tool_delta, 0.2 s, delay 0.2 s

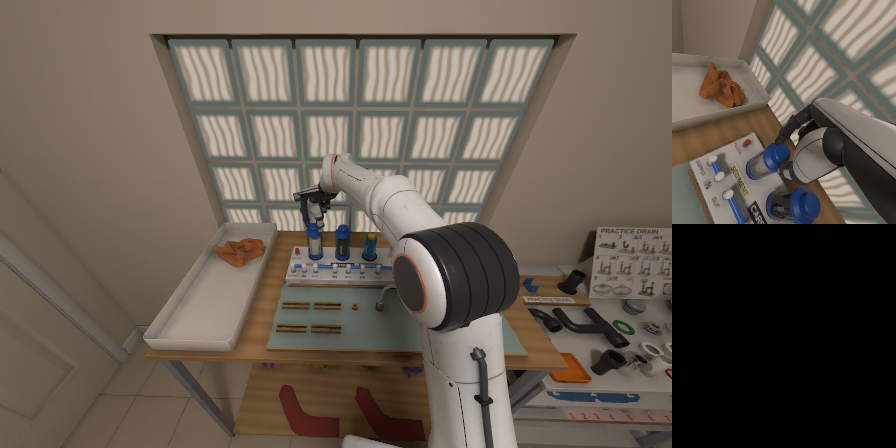R -79 498 682, -1 100 1, -48 -2 88, 11, tips 7 45 177, 33 92 178, 9 63 98, -14 59 88, -31 57 80. Base. Camera 697, 0 58 81, 100 0 0

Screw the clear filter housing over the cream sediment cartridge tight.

R500500500500500500490t515501499i489499498m500500500r500500500l500500500 B500500500
